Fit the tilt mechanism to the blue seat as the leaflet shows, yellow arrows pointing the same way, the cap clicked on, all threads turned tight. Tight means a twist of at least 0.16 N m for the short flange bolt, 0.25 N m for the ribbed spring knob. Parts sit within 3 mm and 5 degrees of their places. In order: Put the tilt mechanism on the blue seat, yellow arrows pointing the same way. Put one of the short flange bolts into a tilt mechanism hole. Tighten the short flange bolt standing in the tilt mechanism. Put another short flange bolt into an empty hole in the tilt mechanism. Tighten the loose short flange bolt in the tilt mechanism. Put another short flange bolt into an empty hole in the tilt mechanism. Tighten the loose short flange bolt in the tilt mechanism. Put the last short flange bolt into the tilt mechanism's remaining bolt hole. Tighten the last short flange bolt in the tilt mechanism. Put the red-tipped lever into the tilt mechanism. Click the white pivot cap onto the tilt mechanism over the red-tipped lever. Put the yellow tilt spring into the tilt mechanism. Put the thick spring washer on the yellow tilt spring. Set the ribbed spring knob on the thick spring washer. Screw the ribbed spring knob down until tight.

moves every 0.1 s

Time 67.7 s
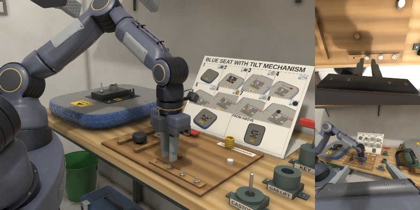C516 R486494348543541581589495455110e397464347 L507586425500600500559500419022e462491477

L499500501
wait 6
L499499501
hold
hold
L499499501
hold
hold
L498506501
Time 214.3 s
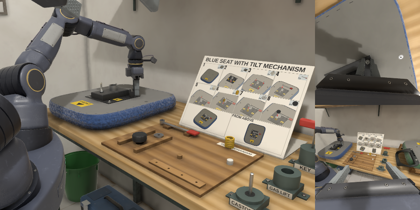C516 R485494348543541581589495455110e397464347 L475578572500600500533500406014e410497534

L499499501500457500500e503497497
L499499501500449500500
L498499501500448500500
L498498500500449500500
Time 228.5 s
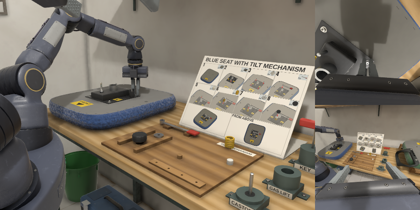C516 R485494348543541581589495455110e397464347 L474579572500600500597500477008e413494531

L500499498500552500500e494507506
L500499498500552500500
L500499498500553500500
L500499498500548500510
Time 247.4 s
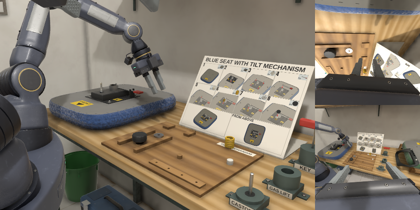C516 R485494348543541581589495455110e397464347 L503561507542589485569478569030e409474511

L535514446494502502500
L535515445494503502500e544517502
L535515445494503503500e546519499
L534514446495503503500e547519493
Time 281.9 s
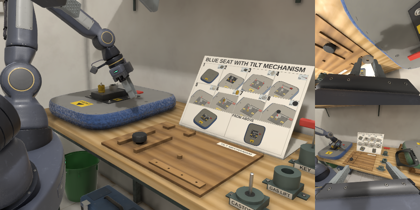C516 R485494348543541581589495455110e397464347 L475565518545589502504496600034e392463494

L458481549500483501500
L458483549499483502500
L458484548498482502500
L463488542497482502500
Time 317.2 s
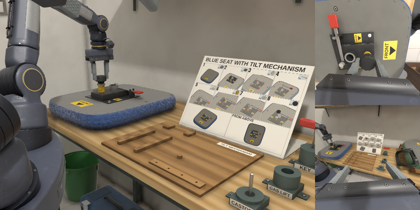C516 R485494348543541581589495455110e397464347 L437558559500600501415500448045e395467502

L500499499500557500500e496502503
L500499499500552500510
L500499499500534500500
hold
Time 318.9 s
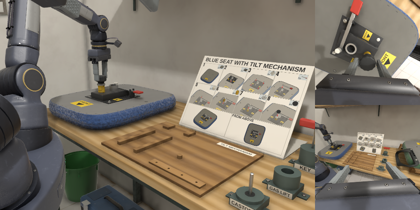C516 R485494348543541581589495455110e397464347 L437558559500600500475500403055e395467502

L499500499500444500500
L499500500500444500500
L500500500500443500500
L500499500500444500500
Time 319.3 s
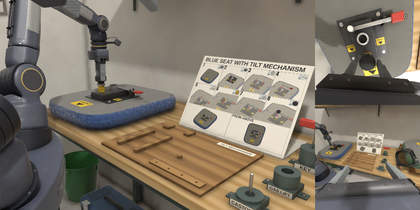C516 R485494348543541581589495455110e397464347 L437558559500600500547500412055e396467502

L499499499501445500500
L499499499501444500500
L500499499500444500500
L500500500500443499500
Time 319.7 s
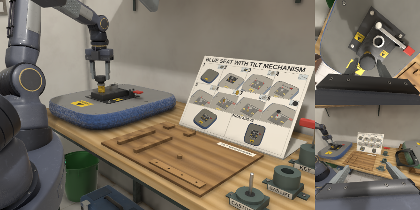C516 R485494348543541581589495455110e397464347 L437558559499600500599501486055e396466501

L500500500500444499500
L499499500500443500500
L499499500500444500500
L500500499500443500460
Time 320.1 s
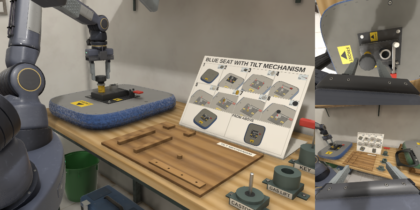C516 R485494348543541581589495455110e397464347 L437558559500600500583500555055e397466501

L500500499500444500460
L500499500501448500460
L499499500501467500500
L499500499500492500460
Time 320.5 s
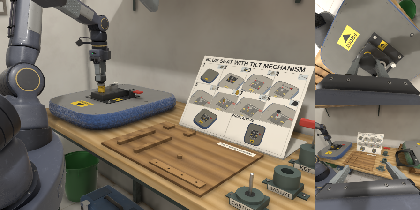C516 R485494348543541581589495455110e397464347 L437558559500600500518500598045e398466500

L499500499500521500490
L499500499500544500490
L499500500499554500490
L499500500500555500500
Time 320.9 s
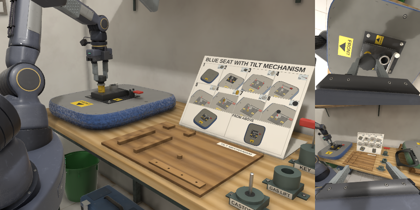C516 R485494348543541581589495455110e397464347 L437558559500600500565500576045e397466500

L499500500500556500500e496501503
L499500500500557501500
L499500500500555501500
L500500500500557501500
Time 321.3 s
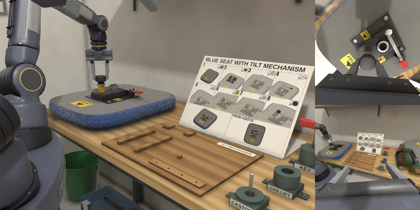C516 R485494348543541581589495455110e397464347 L437558559500600500600500502045e396466501

L500500500500555501500
L500500500500556501500
L500500500500557501500
L500500500500556501500
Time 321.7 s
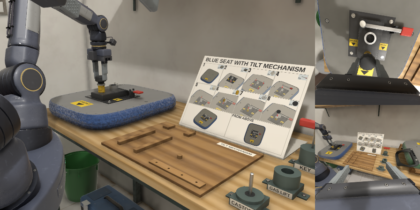C516 R485494348543541581589495455110e397464347 L437558559500600500569500428045e395467501

L500500500500557501500
L500500500500556501500
L500500500500556501500
L500500499501556500500
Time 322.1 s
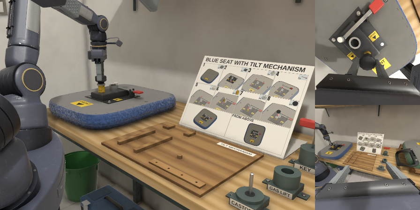C516 R485494348543541581589495455110e397464347 L437558559500600500491500400045e395467502

L500500499500555500500
L500500499500557500500
L500500499500556500500
L500500499500556500500
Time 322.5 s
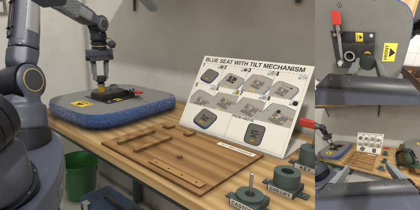C516 R485494348543541581589495455110e397464347 L437558559500600500421500439045e395467502

L500500499500556500500
L500500499500552500510
L500500499500534500500
hold
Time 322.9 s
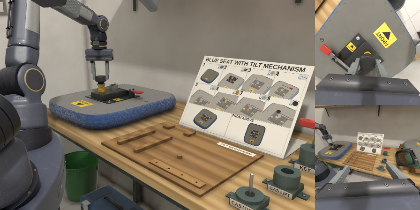C516 R485494348543541581589495455110e397464347 L437558559500600500400500502045e394467502

hold
hold
hold
L499499500500477500500
L500499499500454500500
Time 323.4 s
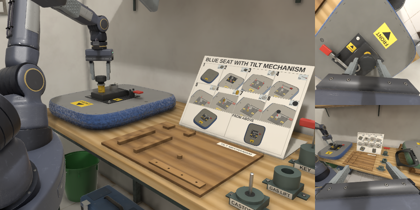C516 R485494348543541581589495455110e397464347 L437558559500600500400500493055e394467502

L500499499500445500500
L499499500501444500500
L500499500501443500500
L500500500500444500500
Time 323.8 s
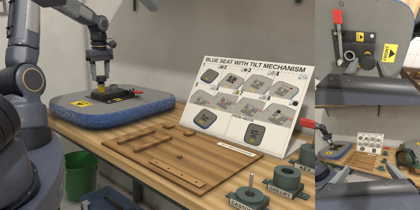C516 R485494348543541581589495455110e397464347 L437558559500600501438500422055e395467502

L499500500500444500500
L499500499500445500500
L500499499500444499500
L500499500500444499500e498501501
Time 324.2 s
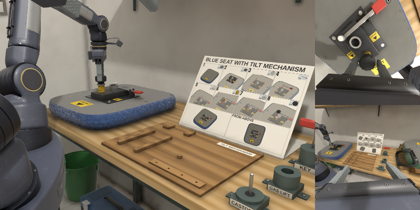C516 R485494348543541581589495455110e397464347 L437558559500600500518500402055e396467501

L500499500500445500500
L499500500500444500500
L500500499500445500500
L499500499500444500500
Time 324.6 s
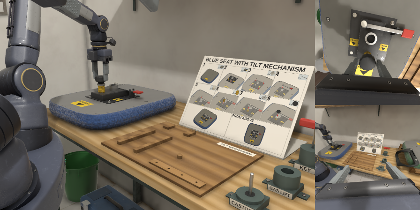C516 R485494348543541581589495455110e397464347 L437558559500600500585500447055e395467502

L500499499500445500500
L500499500500443500500
L500499500500443500500
L499500500501444500500
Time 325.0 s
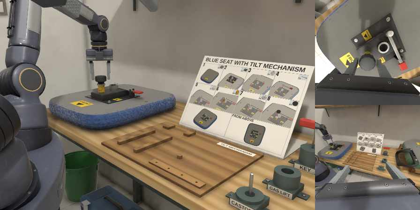C516 R485494348543541581589495455110e397464347 L437558559500600500598500518055e396467501

L499500499501445500500
L500499499500444500460
L500499500500445499460
L500500500500448499460
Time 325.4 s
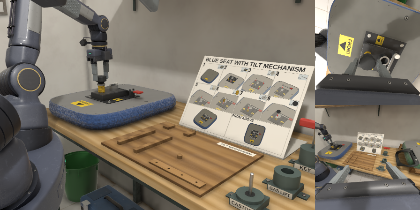C516 R485494348543541581589495455110e397464347 L437558559500600500554500584055e397466501

L499500499500467500500
L499499500500492500500
L499499499500521500490
L499499499500544500490
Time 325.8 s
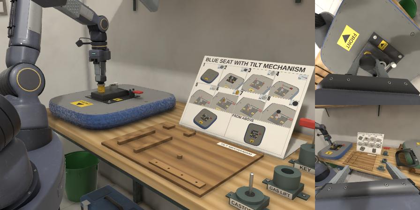C516 R485494348543541581589495455110e397464347 L437558559500600500530500595045e397466501

L499499499500555500490
L499499500500555500500
L499499500500556500500
L499499500500556500500
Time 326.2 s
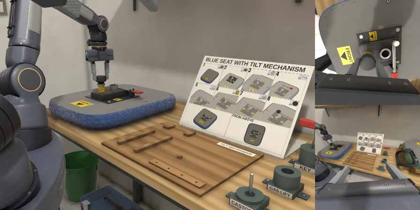C516 R485494348543541581589495455110e397464347 L437558559500600500590500543045e397466501

L500499500500556500500
L500499500500556500500
L500499500500556500500
L500499500500556500500
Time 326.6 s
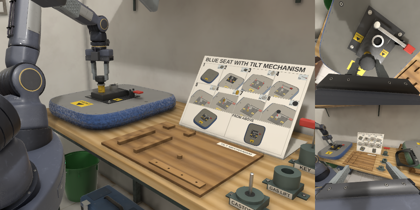C516 R485494348543541581589495455110e397464347 L437558559500600500592500461045e396467501

L500499500500555500500
L500499500500556500500
L500499500500557500500
L500499500500555500500
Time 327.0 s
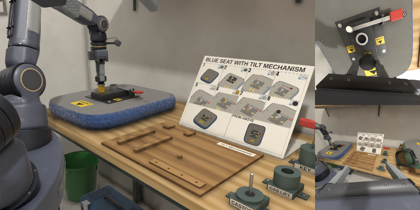C516 R485494348543541581589495455110e397464347 L437558559500600500543500410045e396467502

L500499500500557500500
L500499499500557500500
L500499499500556500500
L500499499500555500500
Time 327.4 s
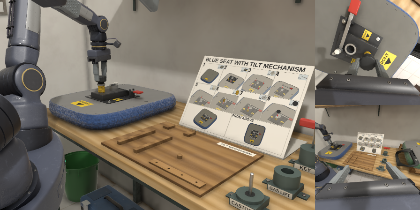C516 R485494348543541581589495455110e397464347 L437558559500600500453500412045e395467502

L500499499500557500500e496501503
L500499499500556500500
L500499499500555500500
L500499499500553500510
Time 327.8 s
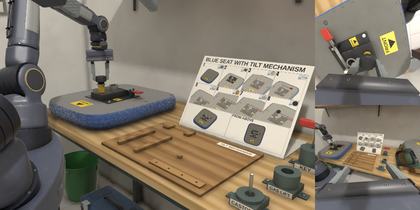C516 R485494348543541581589495455110e397464347 L437559559500600500403500477045e394467503

L500499499500533500500
hold
hold
hold
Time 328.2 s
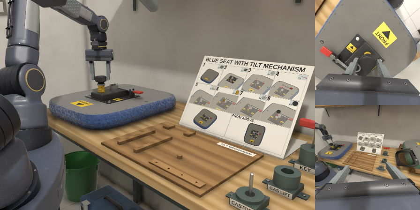C516 R485494348543541581589495455110e397464347 L437558559500600500400500506055e394467503

hold
hold
hold
L499500500500477500500
L499500500500454500500
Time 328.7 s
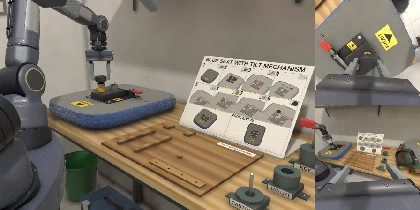C516 R485494348543541581589495455110e397464347 L437559559500600500401500483055e394467503

L500499499500446500500
L500499499500444500500
L499499500500444500500
L500500500500444500500
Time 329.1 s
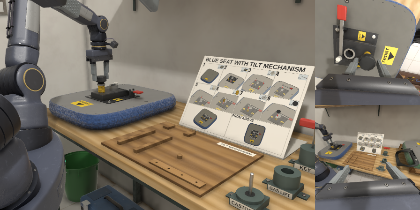C516 R485494348543541581589495455110e397464347 L437558559500600500447500415055e394467502

L500500499500445500500
L500499499500444500500
L500499500500444500500
L499499500500445500500
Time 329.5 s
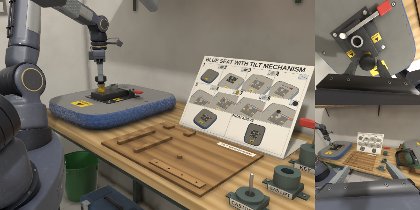C516 R485494348543541581589495455110e397464347 L437558559500600500527500404055e395467502

L499500500500444500500
L499500499500443500500
L500500499500444500500
L500499500500445500500
